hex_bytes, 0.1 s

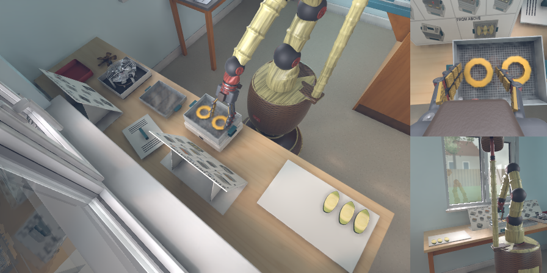R -32 905 620, -29 91 -30, -74 -1 67, 88. Base. Camera 1780, -10 86 50, 99 11 0

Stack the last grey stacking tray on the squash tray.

85685F72E7EB7F584CA30800800800
